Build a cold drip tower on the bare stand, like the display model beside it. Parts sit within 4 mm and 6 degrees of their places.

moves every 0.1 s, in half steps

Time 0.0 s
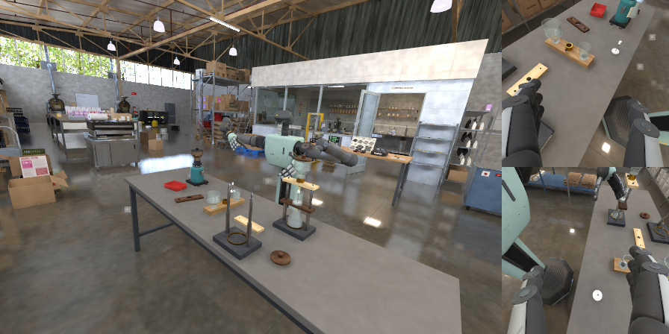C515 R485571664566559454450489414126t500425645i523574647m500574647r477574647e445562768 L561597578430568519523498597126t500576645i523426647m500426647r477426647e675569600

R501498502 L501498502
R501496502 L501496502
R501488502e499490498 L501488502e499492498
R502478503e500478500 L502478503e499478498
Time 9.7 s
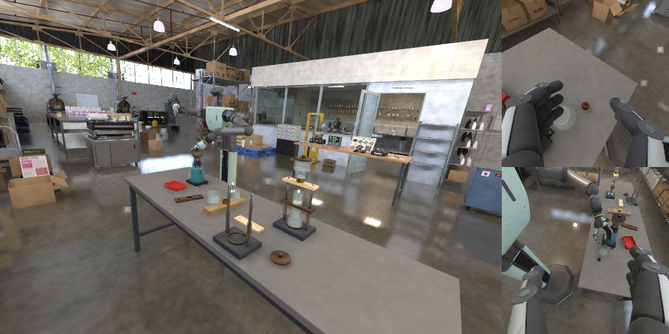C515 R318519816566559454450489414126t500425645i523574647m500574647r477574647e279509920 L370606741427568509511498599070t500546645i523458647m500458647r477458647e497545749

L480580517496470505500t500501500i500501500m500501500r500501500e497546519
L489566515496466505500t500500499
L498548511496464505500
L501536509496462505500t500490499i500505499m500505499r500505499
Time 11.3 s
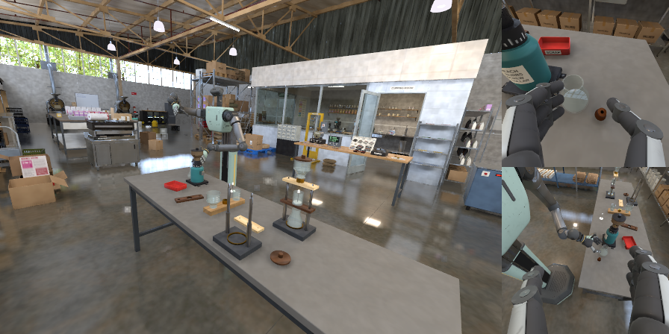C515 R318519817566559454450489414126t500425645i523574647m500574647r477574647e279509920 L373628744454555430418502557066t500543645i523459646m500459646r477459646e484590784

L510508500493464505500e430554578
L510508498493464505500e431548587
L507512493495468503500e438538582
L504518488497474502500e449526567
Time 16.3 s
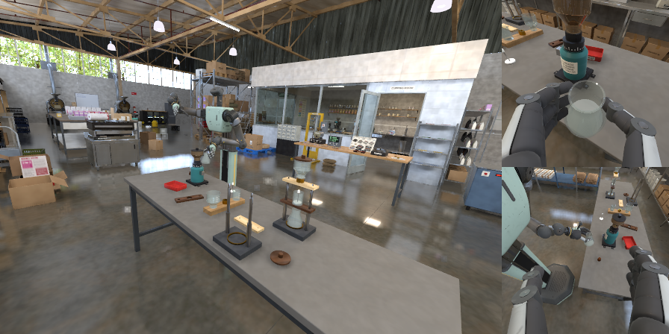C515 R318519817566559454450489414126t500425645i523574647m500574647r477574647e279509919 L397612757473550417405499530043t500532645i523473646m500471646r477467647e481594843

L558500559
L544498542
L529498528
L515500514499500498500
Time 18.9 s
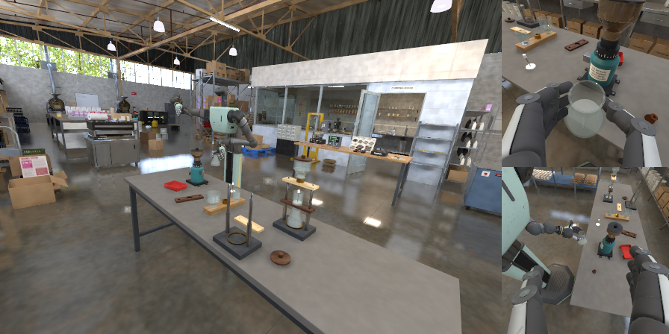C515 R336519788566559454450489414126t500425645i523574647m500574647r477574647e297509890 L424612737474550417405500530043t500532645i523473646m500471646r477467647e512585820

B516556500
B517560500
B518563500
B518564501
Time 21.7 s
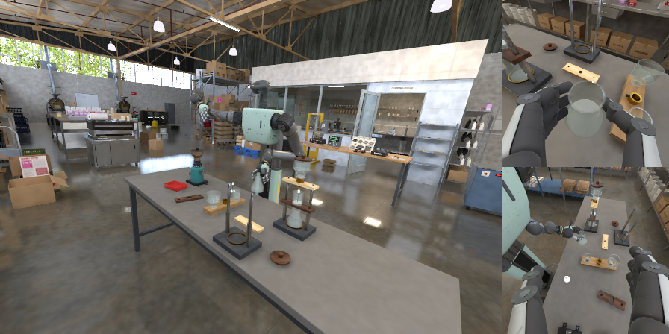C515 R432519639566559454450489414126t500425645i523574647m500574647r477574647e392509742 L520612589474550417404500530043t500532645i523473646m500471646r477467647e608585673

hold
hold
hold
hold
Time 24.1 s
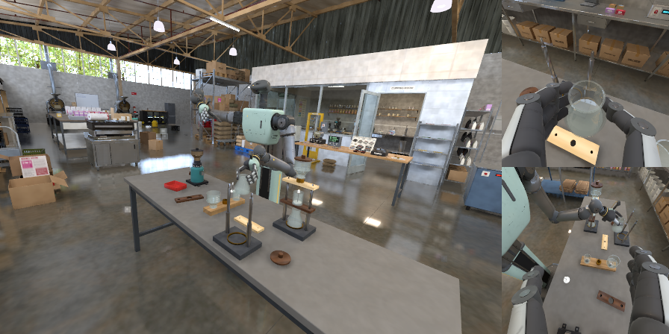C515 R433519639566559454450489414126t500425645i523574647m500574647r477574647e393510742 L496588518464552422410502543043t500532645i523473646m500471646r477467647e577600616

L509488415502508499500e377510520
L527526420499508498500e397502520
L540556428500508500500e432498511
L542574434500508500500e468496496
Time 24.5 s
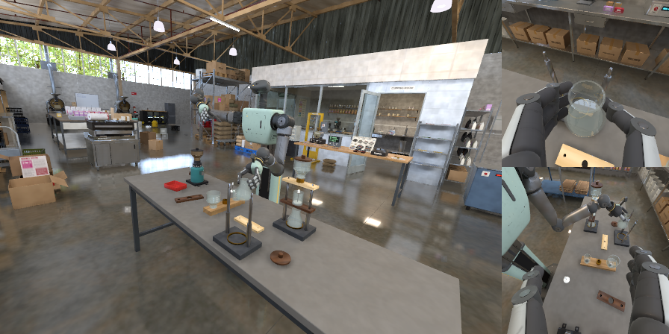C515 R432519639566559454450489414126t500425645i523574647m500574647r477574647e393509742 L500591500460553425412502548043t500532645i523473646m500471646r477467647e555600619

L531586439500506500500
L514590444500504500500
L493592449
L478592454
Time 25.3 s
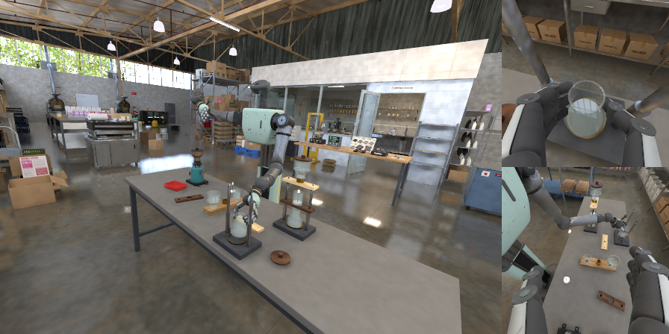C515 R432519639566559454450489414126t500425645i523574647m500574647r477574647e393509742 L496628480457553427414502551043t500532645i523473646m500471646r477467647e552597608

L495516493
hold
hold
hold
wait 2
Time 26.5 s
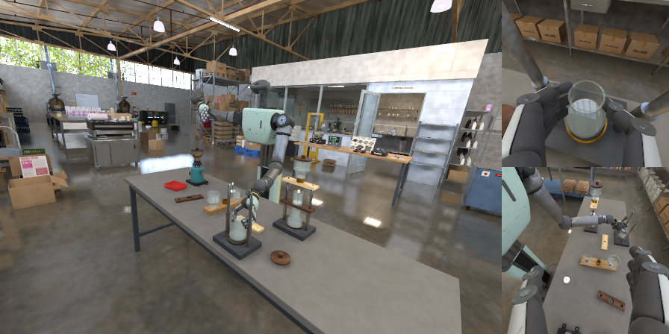C515 R433519639566559454450489414126t500425645i523574647m500574647r477574647e393509742 L495630479458553427414503551043t500532645i523473646m500471646r477467647e551596607

L501500502i500509498
L501504504
L499508506499500498500
L497508507
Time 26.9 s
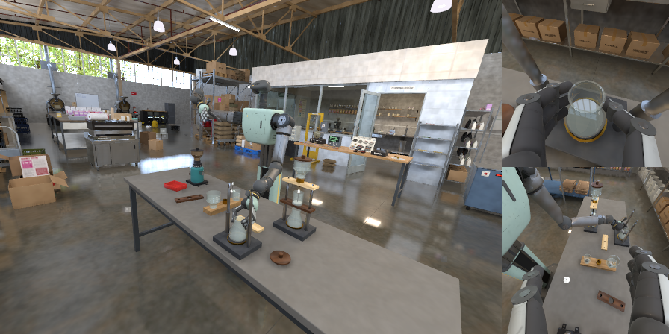C515 R433519639566559454450489414126t500425645i523574647m500574647r477574647e393509742 L494632480458553427414503551043t500532645i523473646m500471646r477467647e551596607

L498508504
L501508502
L503508500
L503508500
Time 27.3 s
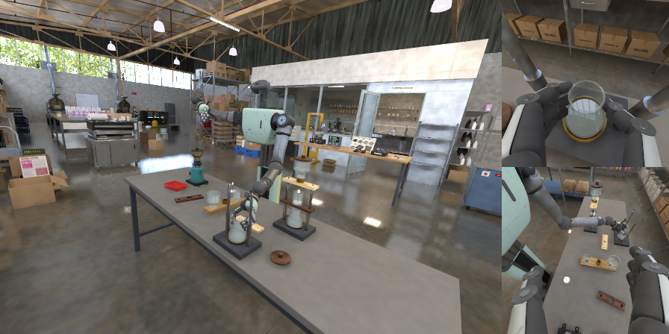C515 R433519639566559454450489414126t500425645i523574647m500574647r477574647e393509742 L494634480458553426414503551043t500532645i523473646m500471646r477467647e551596607

L503506500
L503502500
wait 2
Lt500486496i500505499m500507498r500511497
L501498502t500499500i500501500m500501500r500501500
Lt500501500i500499500m500499500r500499500
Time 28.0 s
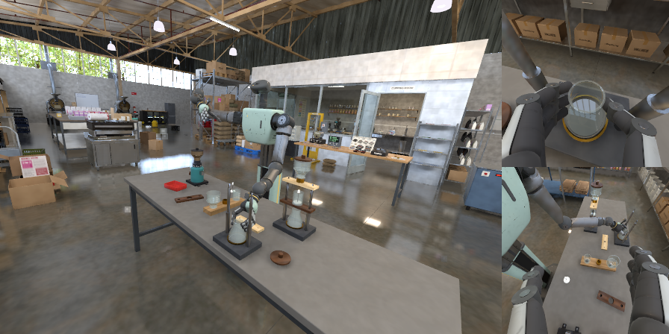C515 R433519639566559454450489414126t500425645i523574647m500574647r477574647e393509742 L494635480458553426414503551045t500533645i523472646m500470647r477466647e551596607

hold
L501498502t500501500i500499500m500499500r500499500
Li500499500m500499500r500499500
Lt500504500i500496500m500496500r500496500
Lt500509500i500489500m500491500r500491500
Rr500505498 Li500489500m500490500r500492500
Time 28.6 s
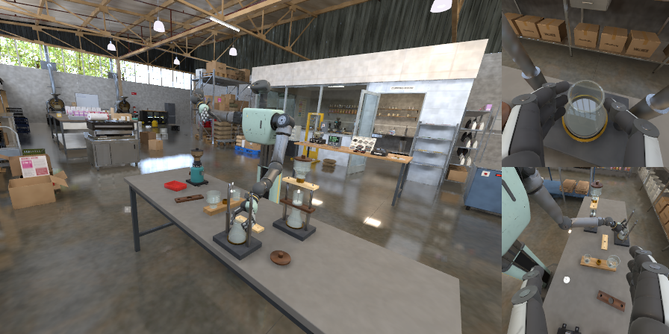C515 R433519639566559454450489414126t500425645i523574647m500574647r477574647e393509742 L494635480458553426414503551057t500539645i523465646m500464647r477460647e551596607

Rr500514493 Lt500506500m500493500r500496500
Rr500523487 Lr500500499
Lt500501500r500502500
Rr500513491
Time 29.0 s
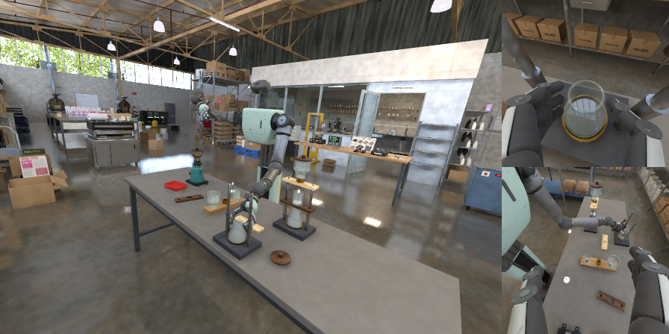C515 R433519639566559454450489414126t500425645i523574647m500574647r477595635e393509742 L494635480458553426414503551065t500542645i523460646m500459647r477458646e551596607

Rr500509492
hold
hold
R499514496500498503500t500502500i500499500m500499500 L503496505
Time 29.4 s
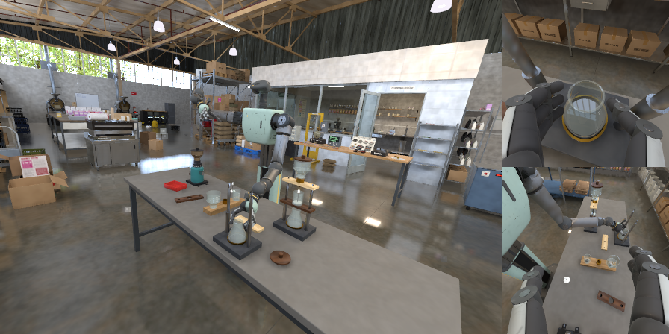C515 R433519639566559454451489414126t500424645i523574647m500574647r477602629e393509742 L494635480458553426414503551065t500542645i523460646m500459647r477459647e551596607

R495534489502494506500t500505500i500495500m500495500 L507492510
R489558481502490510500t500508500i500492500m500492500r500501500 L514486520e513508515
R485578471503488515500t500510500i500490500m500490500 L519480528e520512525
R482592467503486518500t500510500i500490500m500490500e489494456 L526472541
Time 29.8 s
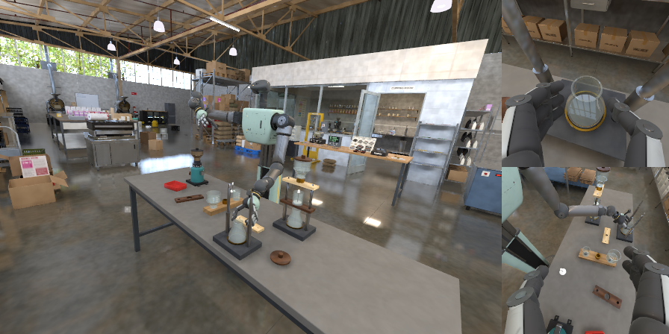C515 R429534633564566461459487410113t500434645i523564647m500564647r477603628e391510736 L497632485458553426414504551065t500542645i523460646m500459647r477459647e554598611

R480598468504486519500t500509500i500489500m500489500e491494452 L530462550
R480600468504486519500t500507499i500489499m500489499e491496448 L530448547
R479602466504486519500t500506499i500491499m500491499e493496441 L524438537
R478600464504486519500t500506500i500496500m500496500e494500439 L514430520
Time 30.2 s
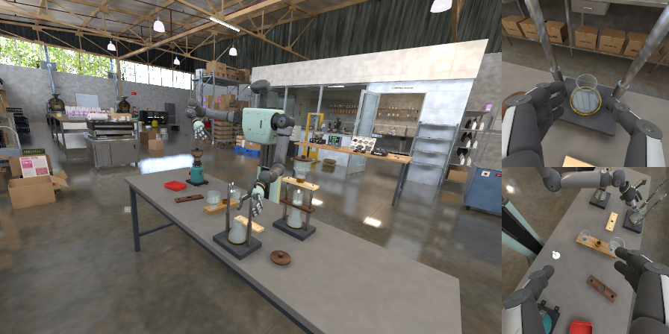C515 R424556626558575469471484406092t500442645i523552646m500552646r477603629e390509725 L503620494459553426414504551065t500542645i523460646m500459647r477459647e557601621

R479600463504486519500t500507500i500497500m500497500e494508436 L507430510
R479600463502484520500t500502501i500494501m500494501r500498501 L508432514501498502500
R479600466502484520500t500498500i500499500m500499500r500499500 L513440525503498500500
R478600469503484522500t500500499 L523466543504496499500
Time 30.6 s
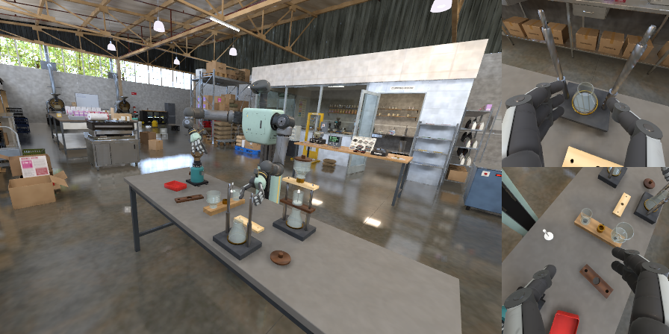C515 R418579618550584478485484402087t500444646i523549647m500549647r477601630e390512710 L505607498460554426413503550065t500542645i523460646m500459647r477459647e556601622

R475598468503482525500t500503500i500501500m500501500r500502499 L533492558504492499500
R475598468504480527500t500511500i500493500m500493500r500500501e514514419 L536512562504492499500
R477600467504480527500t500503500i500501500m500501500r500501500e518512417 L536520562504492499500
R474600467504480527500 L536526562504492499500e531504559
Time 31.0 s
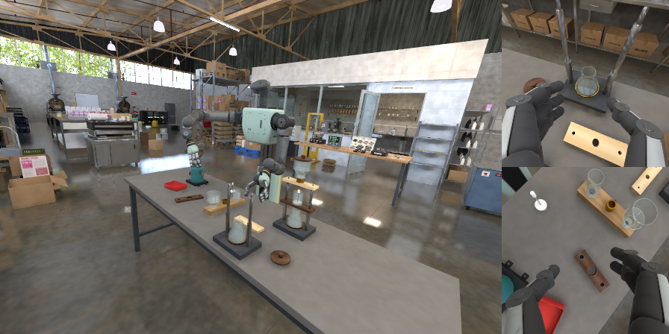C515 R412601610536592488503486401080t500450645i523547647m500547647r477603629e392515694 L512610512465557426410502544065t500542645i523460646m500459647r477459647e560603635

R474600467505478528500i500504500m500504500 L533526562504492499500e531506559
R473600468506478530500 L535526564506492498500e527504559
R473598468503478529500 L533522562504492499500e525496561
R474600469503476529500 L536526562504492499500e526492562
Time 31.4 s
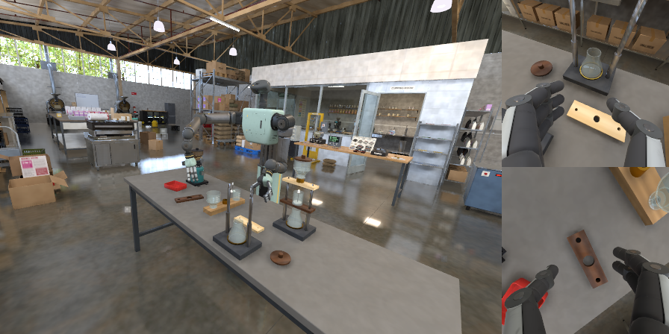C515 R405624603517598496523492403084t500448645i523550647m500550647r477602629e400522676 L520616525469560426408501539065t500542645i523460646m500459647r477459647e567603649

R474598469503476529500 L536524562506492498500e523490562
R477596474503480525500 L535524564506494498500e519486562
R485588481502486520500 L533524562504494499500e517484563
R491568491 L535524564504492499500e528482558
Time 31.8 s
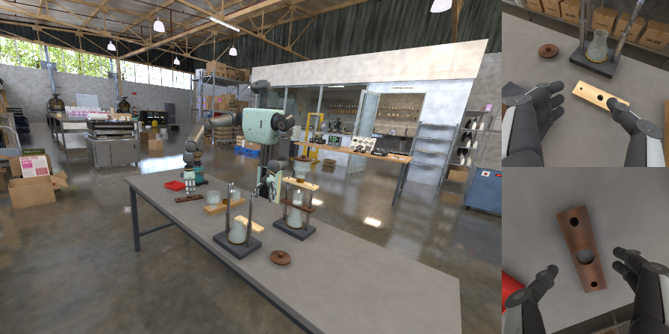C515 R400644598501600501537500407084t500448645i523550647m500550647r477602629e411532661 L527621539474563427406500534065t500542645i523460646m500459647r477459647e572600664

R499544498499498506500 L533524562504492499500e549480549
R501522502 L535524564504492499500e546476548
R503506500 L535524564506492501500e545472547
L535524564507492500500e547470543
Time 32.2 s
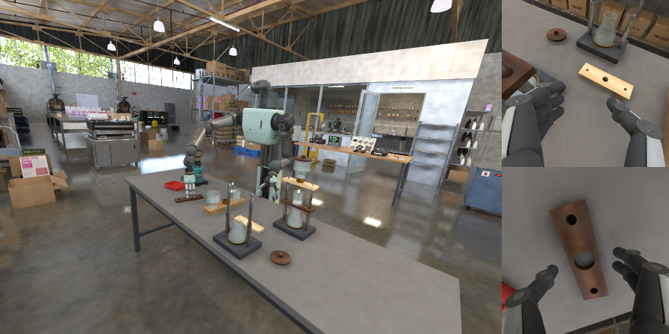C515 R400648597500600500537500407084t500448645i523550647m500550647r477602629e415537659 L533626551478566428404499528065t500542645i523460646m500459647r477459647e582595676

L535524564506492498500e539466546
L533524562504492499500e545464540
L533526562504492499500e542462539
L533524562506492498500e525462543
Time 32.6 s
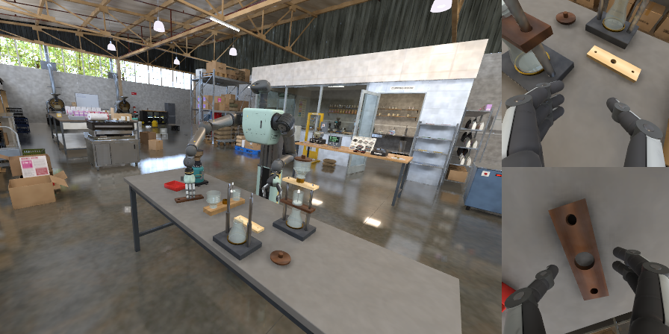C515 R400648597500600500537500407084t500448645i523550647m500550647r477602629e415537659 L542633566483569430402498522065t500542645i523460646m500459647r477459647e592586686

L535524564506492498500e511460551
L535524564504492499500
L535524564504492499500e524456537
L533524562506494498500e539456524
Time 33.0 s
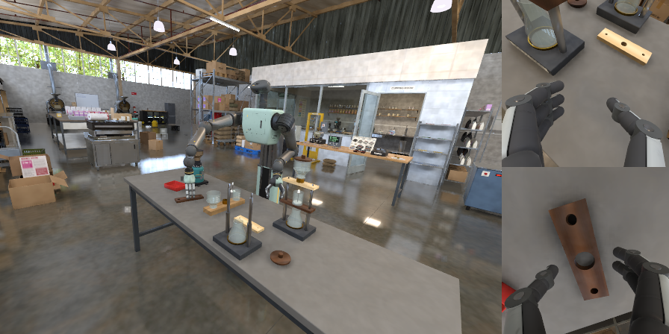C515 R399648598500600500537500407084t500448645i523550647m500550647r477602629e415537659 L549638580488572432401498516065t500542645i523460646m500459647r477459647e596576696

L535526561506494498500e530456525
L535526564504492499500e514456534
L535524564504492499500
L535524564506492498500e514458527
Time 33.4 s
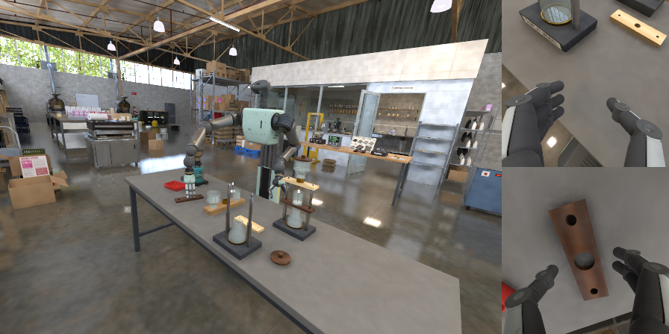C515 R400648597500600500537500407084t500448645i523550647m500550647r477602629e415537659 L556644594493575434400499510065t500542645i523460646m500459647r477459647e601566703

L531522559504492499500e531462510
L526518548504494499500e529470504
L520514535504496499500
L511508519
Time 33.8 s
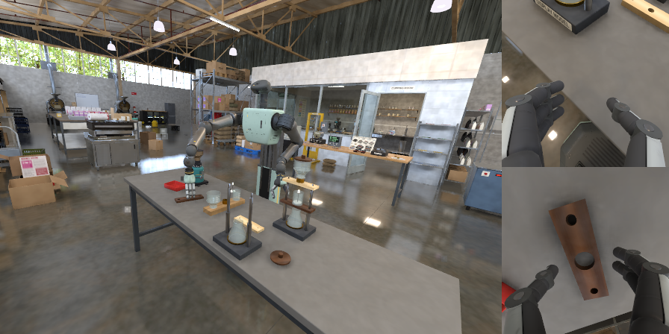C515 R400648597500600500537500407084t500448645i523550647m500550647r477602629e415537659 L561648603496577437400499506065t500542645i523460646m500459647r477459647e605559705

hold
hold
hold
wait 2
R502496503
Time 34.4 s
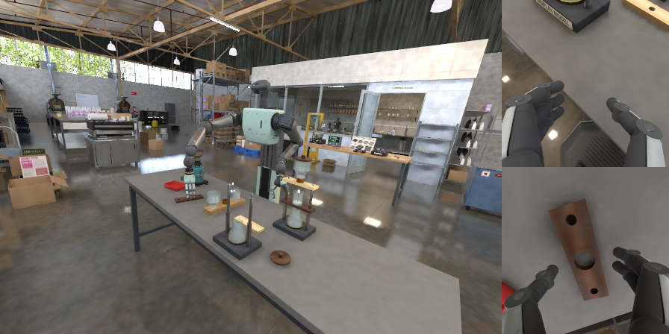C515 R400648597500600500537500407084t500448645i523550647m500550647r477602629e415537659 L561648603496577437400499506065t500542645i523460646m500459647r477459647e605559705

hold
hold
hold
R498506501t500504500i500499500m500499500
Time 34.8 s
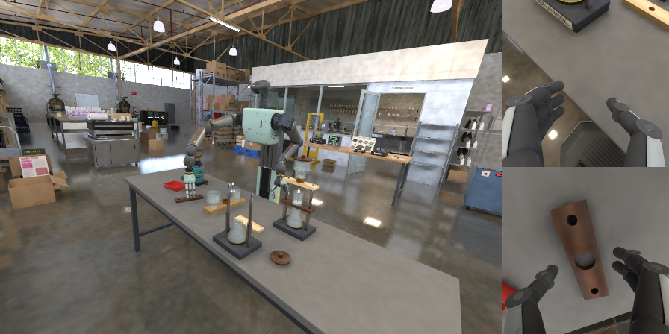C515 R400648598500600500537500407084t500448645i523550647m500550647r477602629e414537659 L561648603496577437400499506065t500542645i523460646m500459647r477459647e605559705

R496516501t500505500i500495500m500495500
R496522501502500499500t500504500i500499500m500499500
R497524500t500509500i500494500m500494500r500498502
R500524500t500501500i500498500m500498500r500500499
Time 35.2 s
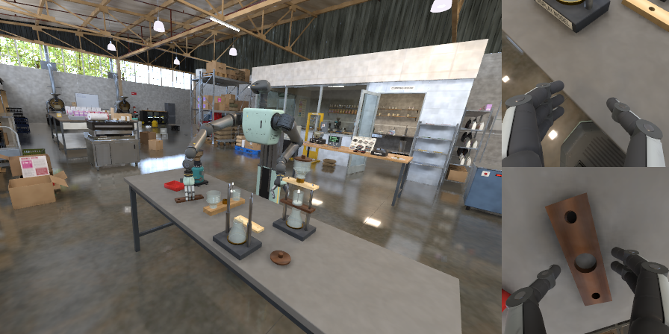C515 R399653598500600501537501407077t500453645i523547647m500547647r477602630e418541657 L561648603496577437400499506065t500542645i523460646m500459647r477459647e605559705

R498518501t500503500i500495500m500495500
R501510502t500504500i500493500m500493500
Rt500508500i500490500m500490500
Rt500509500i500489500m500488500
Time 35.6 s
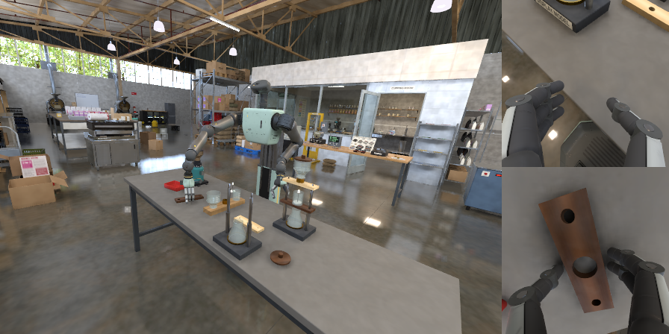C515 R399656597500600501537501407065t500457645i523540647m500540647r477599633e420543656 L561648603496577437400499506065t500542645i523460646m500459647r477459647e605559705

Rt500511500i500495500m500490500
Rt500505500i500495500m500495500r500504496
Rt500505499i500496499m500496499
Rt500514497i500489498m500487498r500501499
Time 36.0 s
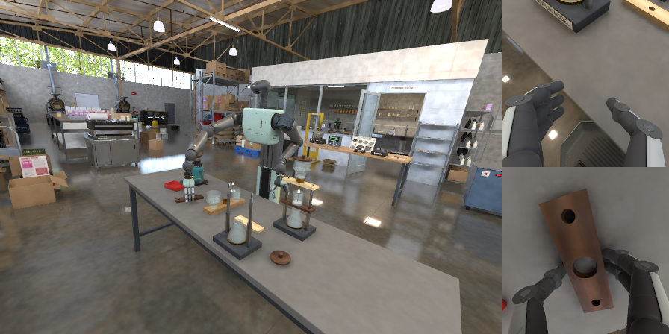C515 R398655597500600501537501407056t500463645i523532646m500536647r477598633e420543656 L561648603496577437400499506065t500542645i523460646m500459647r477459647e605559705

Rt500524493i500483495m500480495r500498501
Rt500526492i500482495m500477494r500496503
Rt500527492i500480495m500475494r500495504
R501494502r500497502
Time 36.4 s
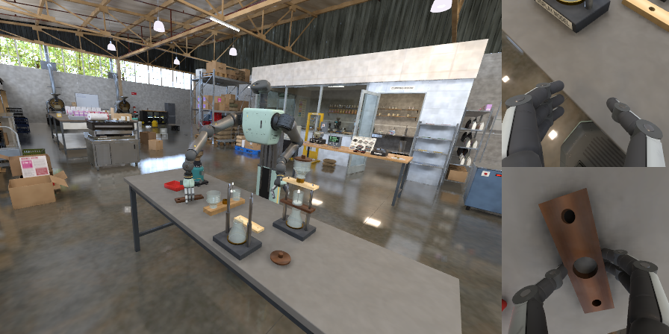C515 R398656597500600501537501407053t500464645i523531646m500535647r477591639e420543656 L561648603496577437400499506065t500542645i523460646m500459647r477459647e605559705

R501482502t500525493i500481496r500498501
R500466503m500476495
R500442503r500497502
R503420500i500482495r500495503
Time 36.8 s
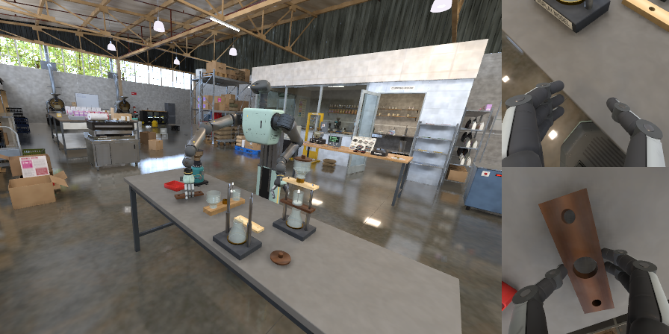C515 R398646597500600501537501407053t500464645i523531646m500535647r477588640e416538659 L561648603496577437400499506065t500542645i523460646m500459647r477459647e605559705

R501404502
R501398502t500524494i500482496m500477495
R501394502i500483496r500498501
R501396502t500523494r500498501
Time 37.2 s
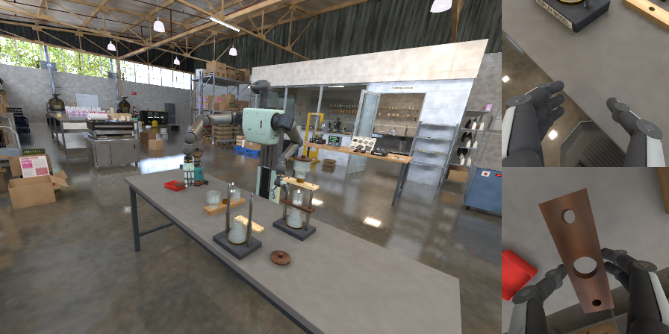C515 R399624598500600500537500407053t500464645i523531646m500535647r477584643e408524664 L561648603496577437400499506065t500542645i523460646m500459647r477459647e605559705

R501396502m500478495r500498501e486436512
R503394500r500498501e492434510
R501396502e497430509
R501396502e503424508
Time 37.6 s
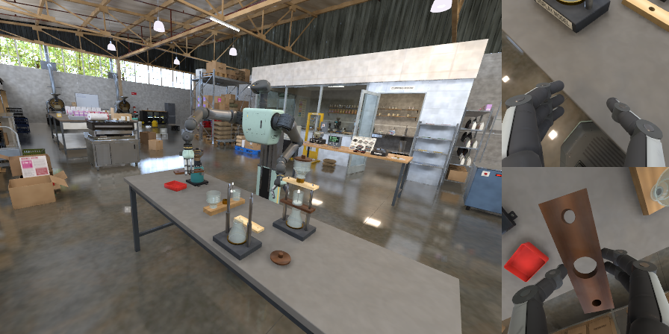C515 R399602598500600500537500407053t500464645i523531646m500535647r477582643e406509667 L561648603496577437400499506065t500542645i523460646m500459647r477459647e605559705

R501396502e511420505
R503398500r500498501e516418506
R503402500e521424502
R500414500e519442503
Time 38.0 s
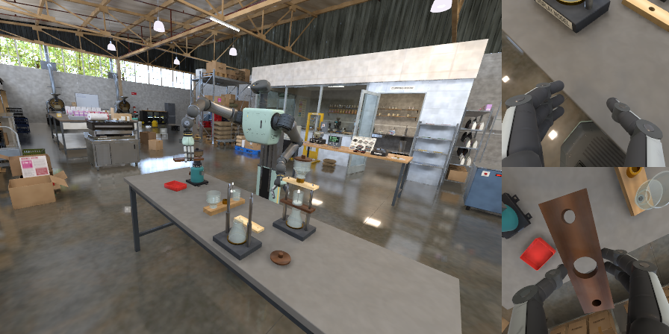C515 R399580598500600500537500407053t500464645i523531646m500535647r477581644e408492669 L561648603496577437400499506065t500542645i523460646m500459647r477459647e605559705

R501438502e514464502
R501458502e511472502
R501480502e509484499
hold
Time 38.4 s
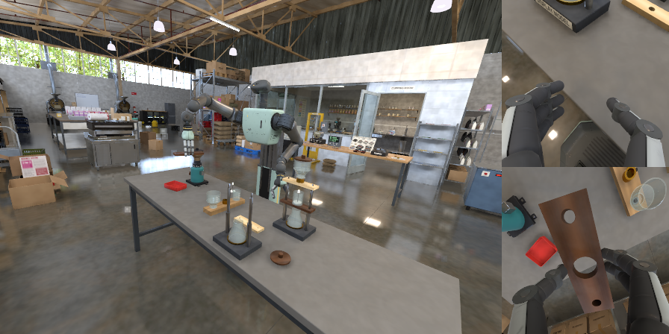C515 R399573598500600501537501407053t500464645i523531646m500535647r477581644e411485669 L561648603496577437400499506065t500542645i523460646m500459647r477459647e605559705

R503498500
hold
hold
B501504500
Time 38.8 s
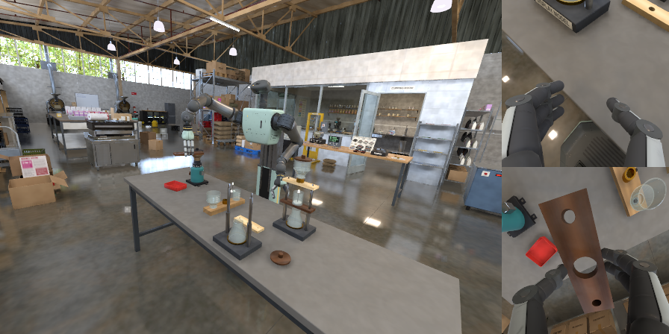C515 R399573598500600501537501407053t500464645i523531646m500535647r477581644e411485669 L561648603496577437400499506065t500542645i523460646m500459647r477459647e605559705

B502511500
B503519500
R507498495500500500500 B504527500
B505534500
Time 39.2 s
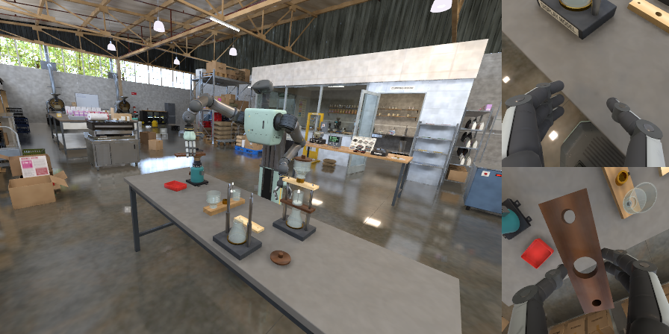C515 R404573591501600500537500407053t500464645i523531646m500535647r477581644e416485663 L567648596496577437400499506065t500542645i523460646m500459647r477459647e610559700

B507541500
B508547500
L503500500 B508552500
B509557500
